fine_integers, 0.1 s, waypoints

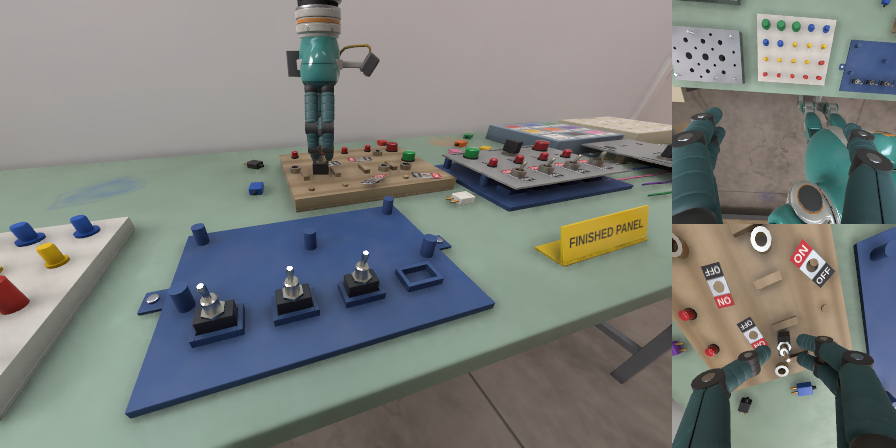R 593 -131 69, 0 0 -100, -95 32 0, 28, tips 0 -23 145, 12 22 147, -12 22 147. L 306 315 391, 0 0 -100, 0 -100 0, 126, tips 0 75 145, 12 -74 147, -12 -74 147. Base. Head -18 33. Camera 193 -27 181, 80 -26 -55, -30 -95 0
59297,-13126,6914,-18365,25473,-70,2757,0,-2303,14509,1152,2161,14662,-1151,2167,14674,30615,31495,39076,-31402,16,-56,12610,0,7514,14544,1151,-7407,14654,-1151,-7407,14654,0,0,0,-3093,5767

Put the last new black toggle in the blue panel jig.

59487,-13187,4714,-18261,25501,-109,2747,0,-2265,14500,1152,2111,14653,-1152,2073,14662,30522,31434,39191,-31412,9,-1,12610,0,7514,14544,1152,-7407,14654,-1151,-7407,14654,19,-3,-2,-3093,5745
